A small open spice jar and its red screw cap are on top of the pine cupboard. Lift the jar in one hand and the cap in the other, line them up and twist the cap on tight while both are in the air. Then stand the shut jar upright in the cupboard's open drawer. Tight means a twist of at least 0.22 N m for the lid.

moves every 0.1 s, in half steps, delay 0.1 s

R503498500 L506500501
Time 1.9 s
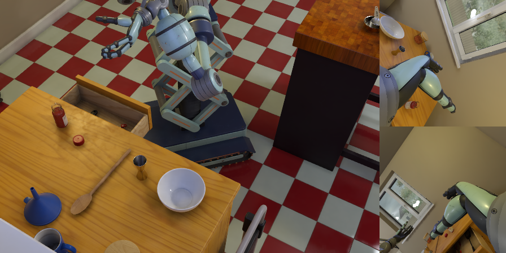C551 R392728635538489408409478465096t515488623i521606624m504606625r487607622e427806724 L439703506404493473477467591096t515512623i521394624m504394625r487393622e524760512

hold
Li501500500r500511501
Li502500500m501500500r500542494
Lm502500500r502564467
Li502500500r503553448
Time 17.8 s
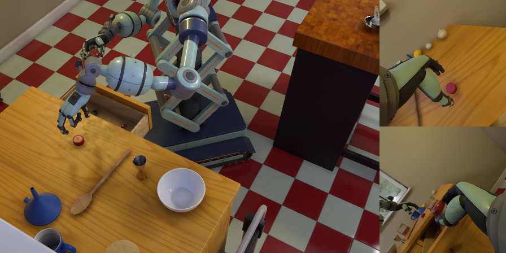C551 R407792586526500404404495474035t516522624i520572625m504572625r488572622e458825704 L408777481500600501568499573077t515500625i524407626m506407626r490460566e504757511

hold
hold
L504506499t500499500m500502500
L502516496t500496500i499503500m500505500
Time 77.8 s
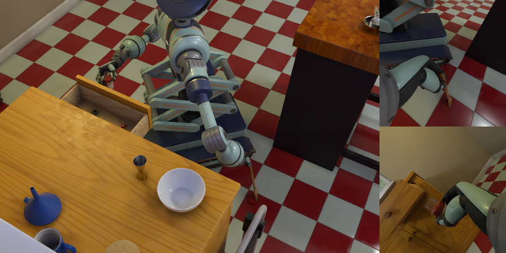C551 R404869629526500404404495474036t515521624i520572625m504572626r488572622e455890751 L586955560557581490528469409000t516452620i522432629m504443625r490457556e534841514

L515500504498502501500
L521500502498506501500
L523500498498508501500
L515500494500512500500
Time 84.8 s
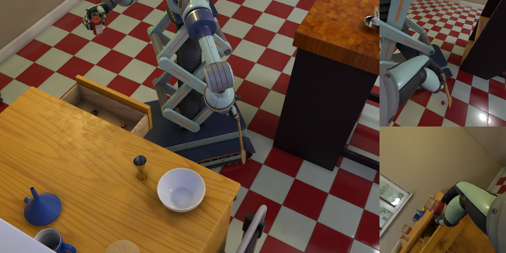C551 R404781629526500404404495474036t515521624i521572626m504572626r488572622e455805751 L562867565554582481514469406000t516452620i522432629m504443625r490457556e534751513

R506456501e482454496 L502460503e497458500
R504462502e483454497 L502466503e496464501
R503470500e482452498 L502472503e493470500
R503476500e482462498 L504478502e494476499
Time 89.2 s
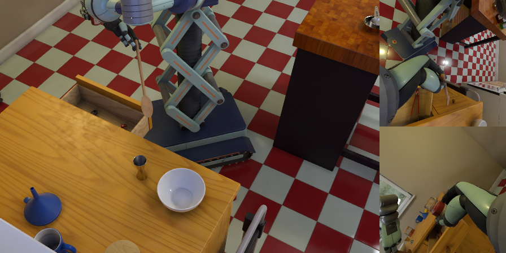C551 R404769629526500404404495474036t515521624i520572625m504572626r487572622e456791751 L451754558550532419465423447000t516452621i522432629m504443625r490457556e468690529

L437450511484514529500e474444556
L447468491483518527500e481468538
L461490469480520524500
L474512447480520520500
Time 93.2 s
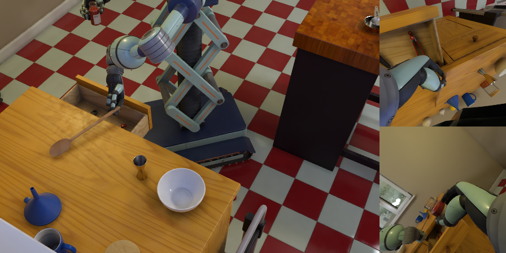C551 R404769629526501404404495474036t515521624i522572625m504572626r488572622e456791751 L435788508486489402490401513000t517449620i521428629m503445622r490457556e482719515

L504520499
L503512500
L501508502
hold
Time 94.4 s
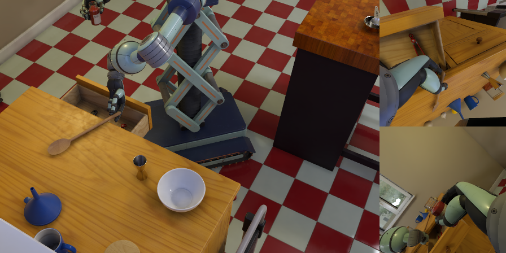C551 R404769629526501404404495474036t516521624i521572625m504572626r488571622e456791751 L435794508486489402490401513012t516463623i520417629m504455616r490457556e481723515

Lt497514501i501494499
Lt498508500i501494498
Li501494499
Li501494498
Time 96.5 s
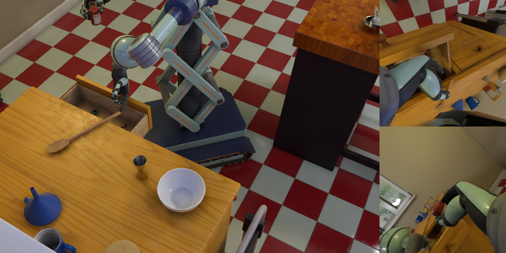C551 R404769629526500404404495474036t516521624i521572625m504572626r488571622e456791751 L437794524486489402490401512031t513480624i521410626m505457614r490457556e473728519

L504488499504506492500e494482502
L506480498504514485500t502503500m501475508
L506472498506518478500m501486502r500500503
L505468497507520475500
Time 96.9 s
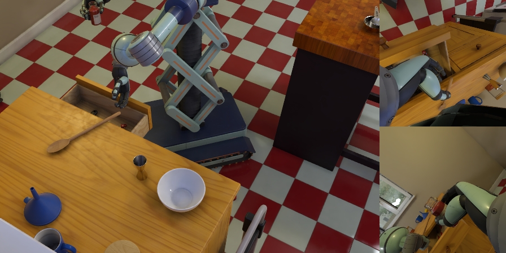C551 R404769629526500404404495474036t516521624i521572625m504572626r488571622e456790751 L437792523480492402485402511042t515483625i524422626m506431625r490460565e474724518

L505466497506522474500
L505466497507524473500m500498500
L505466497507522473500
L504466495507522473500
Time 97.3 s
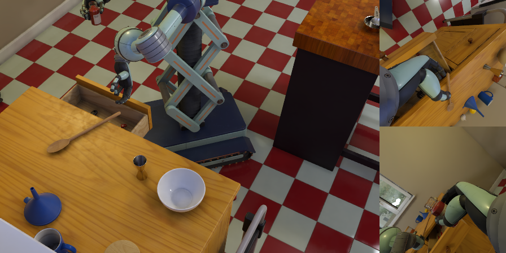C551 R404769629526500404404495474036t516521624i521572625m504572626r488571622e456790751 L437786523463504407467406509046t515484624i524422626m506423625r490460566e481718515

L504466495507522473500
L503468493507522475500
Rt499523494 L501470492507522475500e533494491
L500472490507522473500e533504491
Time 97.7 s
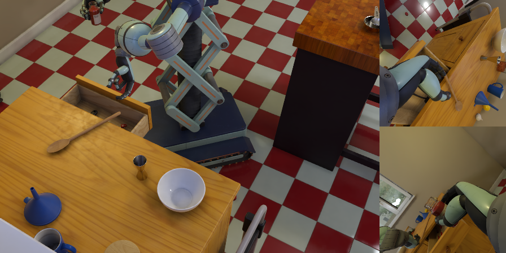C551 R404769629526500404404495474036t516521624i521572625m504572626r488571622e456790751 L437779522450518415450414511046t515484624i524422626m506423625r490460566e491712513

L500476490507522473500e527506493
L499478488506522474500e519500496
L496480488506524474500
L495482486507524473500
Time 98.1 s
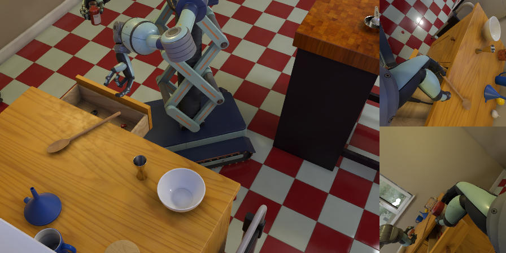C551 R404769629526501404404495474036t515521624i521572625m504572626r488572622e456790751 L436775520442534426436425515046t515484624i524422626m506423625r490460566e501714510

L494482485507522473500
L494486482507522473500
L493488480507522473500
L492490481507522475500
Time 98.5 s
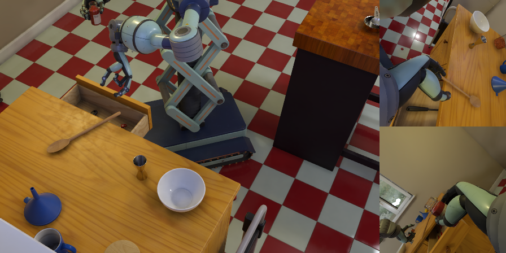C551 R404769629526501404404495474036t515521624i521572625m504572626r488572622e456791751 L434772517439551439425438524046t515484624i524422626m506423625r490460566e507713510

L490492480507522475500
L489494478507522473500
L488496477507524473500
L488500477507524473500
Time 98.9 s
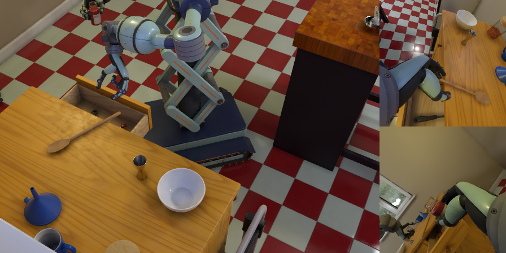C551 R404769629526501404404495474036t515521624i521572625m504572626r488572622e456791751 L431771513442566452419453533046t515484624i524422626m506423625r490460566e509712510

L487502475507522473500
L485502476507522475500
L484504474507522475500
L486506473507522473500
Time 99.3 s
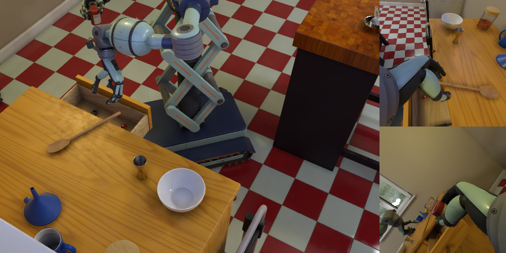C551 R404769629526501404404495474036t515521624i521572625m504572626r488572622e456791751 L428772508450580466417467545046t515484624i524422626m506423625r490460566e507711510

L486506473507522473500
L484504474507524473500
L484504474509524474500
L485504476507522475500
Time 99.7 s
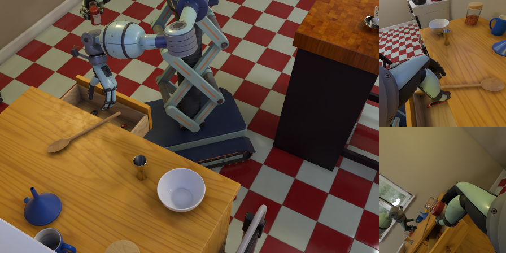C551 R404769629526501404404495474036t515521624i521572625m504572626r488572622e456791751 L424775502463591479421481558046t515484624i524422626m506423625r490460566e501709511

L485506476506522474500
L484506474507522473500
L483506476507522475500
L485504479506520478500
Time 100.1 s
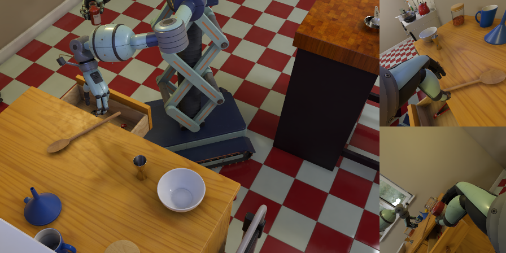C551 R404769629526501404404495474036t515521624i521572625m504572626r488572622e456791751 L420776497480597490429493570046t515484624i524422626m506423625r490460566e494707513

L490504483506516481500
L495502489503510488500
L498500494501506494500
L503498498500504497500
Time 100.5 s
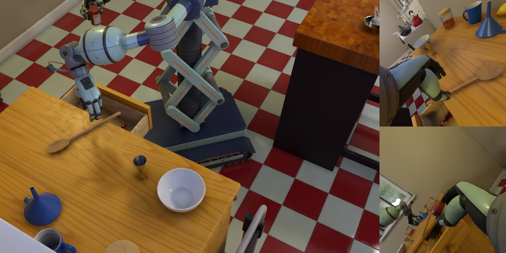C551 R404769629526501404404495474036t515521624i521572625m504572626r488572622e456791751 L418778493493600496437499578046t515484624i524422626m506423625r490460566e487706515

hold
hold
L503498500
L503500500t500498500i500502500m500502500
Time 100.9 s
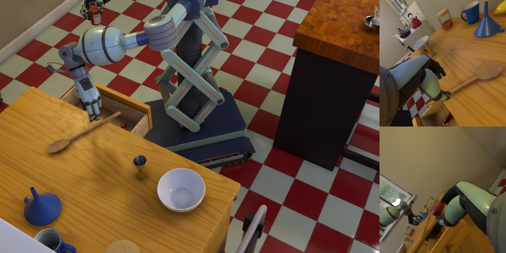C551 R404769629526500404404495474036t515521624i521572625m504572626r488572622e456791751 L417778493494600496439499579046t515484624i524422626m506423625r490460566e487706515

L503512500t500495500i500506500m500505500
L504526499m500505500
L503542498t500496500i500506500m500505500e463532507
L502554496498498501500t500496500i500506500m500505500e463540507
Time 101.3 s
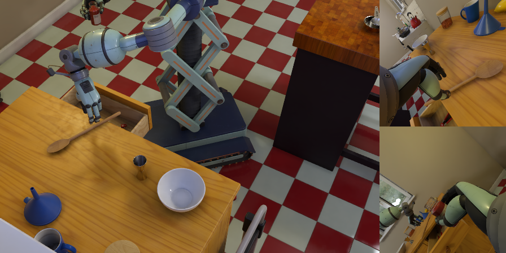C551 R404769629526501404404495474036t515521624i521572625m504572626r488572622e456791751 L417782493494600496439500579037t515480624i524428626m506427625r490460566e486707515

L502554496i500506500m500505500
L502546496t500496500i500506500m500505500
L502530499t500496500i500506500m500505500
L504516502t500496500i500506500m500505500
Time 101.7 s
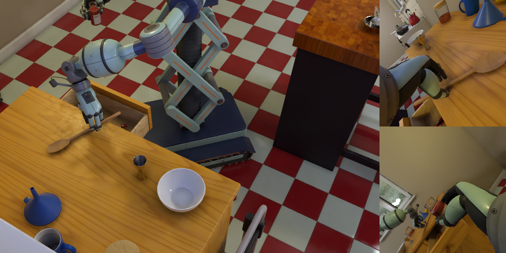C551 R404769629526501404404495474036t515521624i521572625m504572626r488572622e456791751 L417794491494600496438500578027t515476624i524435626m506433625r490460566e484713515

L506506501t500496500i500506500m500505500
Lt500496500i500506500m500505500
Lt500496500i500506500m500505500
Lt500495500i500506500m500506500
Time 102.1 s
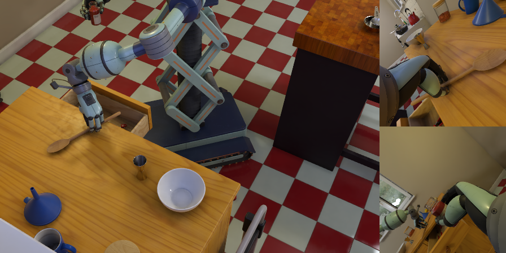C551 R404769629526501404404495474036t515521624i521572625m504572626r488572622e456791751 L417795491494600496438500579016t515471624i524442626m506439626r490460566e483714515

Lt500495500i499507500m500506500
Lt500495500m500506500
Lt499500500i499502499m500506500
Lt500493498i499506498m500502498
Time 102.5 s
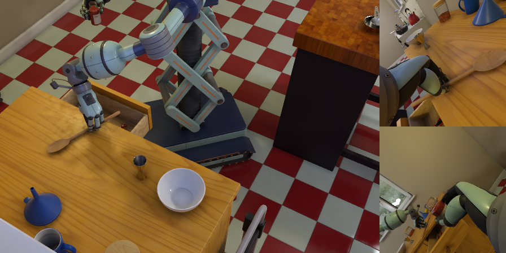C551 R404769629526500404404495474036t515521624i521572625m504572626r488572622e456791751 L417795491494600496438500578008t515468625i524446627m506446626r490460566e483714515

Lt501486496i498508497m499504497r500500497
Lt502478493i498508497m499505496
Lt502479493i498507497r500500497
Lt502482495m500504499r500500497
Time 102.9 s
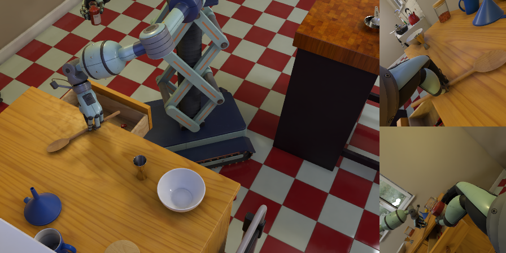C551 R404769629526500404404495474036t515521624i521572625m504572626r488572622e456791751 L417795491494600496438500578004t515468625i523449626m506448624r490460563e483714515

Lt501489497i500504499m500500501
L508502497499498498500t501491498r500499498
L513504491
L522504482500494500500
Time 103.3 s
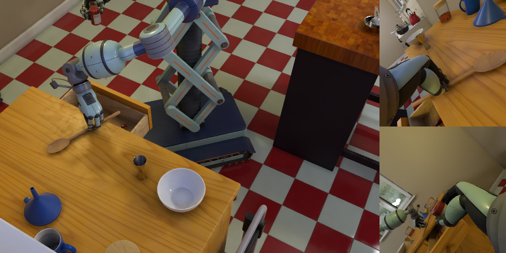C551 R404769629526500404404495474036t515521624i521572625m504572626r488572622e456791751 L417794491494600495437500578003t515467625i524450626m506448625r490459560e483714515

L533502471500490500500t500491497m500501499
L544502461502486499500i499503499r500500501
L549504455502484499500m500503499e505522497
R504498499 L551502451499484498500e505524497
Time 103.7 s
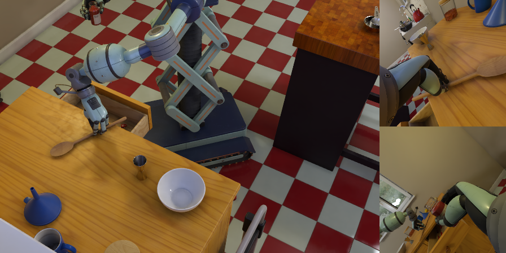C551 R404769629526500404404495474036t515521624i521572625m504572626r488572622e456791751 L424794485494600495431499573002t514466624i524450626m506447625r490459561e487715513

L553502447499482498500
L548502443500482500500
L543502440500484500500
L535502436499486498500
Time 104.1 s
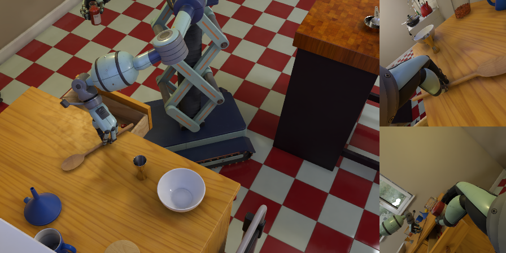C551 R404769629526500404404495474036t515521624i521572625m504572626r488572622e456791751 L433794473495600495423499563002t514466624i524450626m506447626r490459561e494718511

L527502434499488498500t502491498m500503498
L518502433500490500500
L511502433498492501500
L505502435
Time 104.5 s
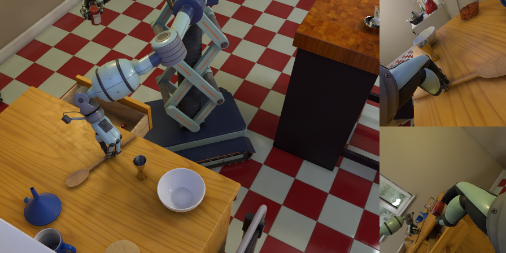C551 R404769629526500404404495474036t515521624i521572625m504572626r488572622e456791751 L437794459496600495418500557002t514466624i524450626m506447625r490459561e493719512

L500502438499498498500
L500502448499496498500
L501502460t503491497
L503502476
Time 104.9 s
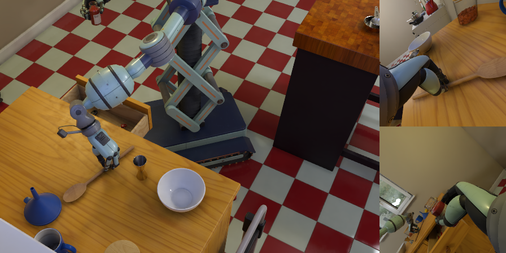C551 R404769629526500404404495474036t515521624i521572625m504572626r488572622e456791751 L437794447497600494416500554002t514466624i524450626m506447625r490459561e483722515

L505502489500500500500
hold
L506502501
Lt504492498
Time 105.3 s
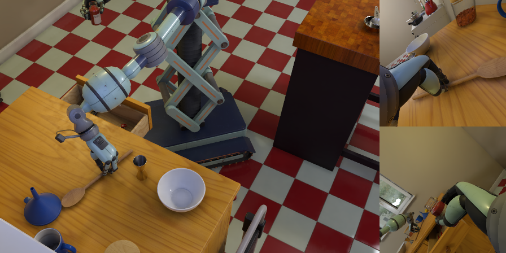C551 R404769629526500404404495474036t515521624i521572625m504572626r488572622e456791751 L436794443497600494416500554002t514466624i524450626m506447625r490459561e477725517

hold
hold
L510502507498496501500
L512502506495492503500
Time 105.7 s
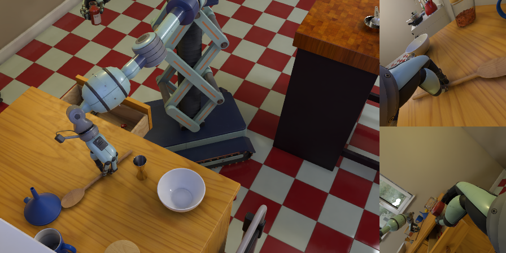C551 R404769629526500404404495474036t515521624i521572625m504572626r488572622e456791751 L436794443497600494416500554002t514466624i524450626m506447625r490459561e476726517

L513502508492488503500
L515500507492486503500
L516500506491484504500
L517500507491484504500
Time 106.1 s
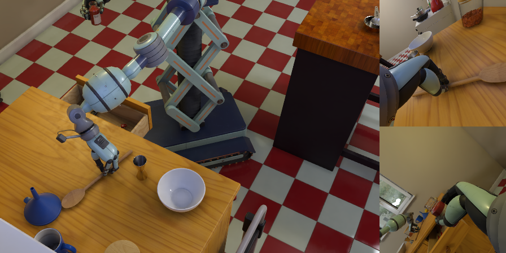C551 R404769629526500404404495474036t515521624i521572625m504572626r488572622e456791751 L436794443494599489411500546002t515466624i524451625m506447625r490459561e478725517

L515500507494488502500
L512502506496492501500t504491498i500499500m499505498
hold
hold
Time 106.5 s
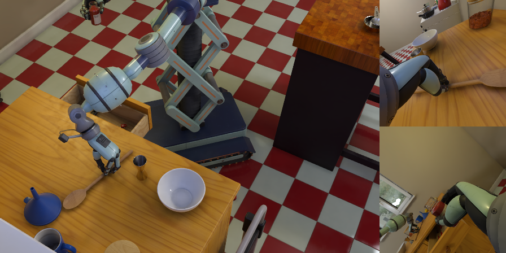C551 R404769629526500404404495474036t515521624i521572625m504572626r488572622e456791751 L437794443493598484408500539001t515466624i523453625m506446625r490459561e479725516

hold
L511500505t502495499i501498501m500503499
Lt500500499i500499500m501500500
L509498506t500501500m500499500
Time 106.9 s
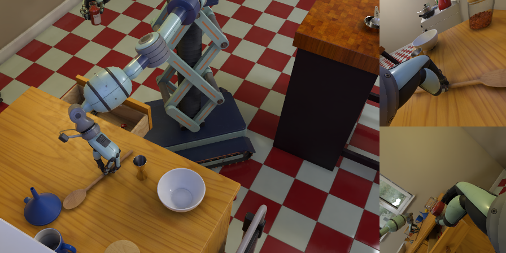C551 R404769629526500404404495474036t515521624i521572625m504572626r488572622e456791751 L437794443493598484408500539001t515466624i523454624m506446626r490459561e479724516

L507492507i500499500
L506476515t500501500i500498501m499498500
L504456529501498502500i500498501
L496442560501492504500t500505500i500491501m500494500r500501502
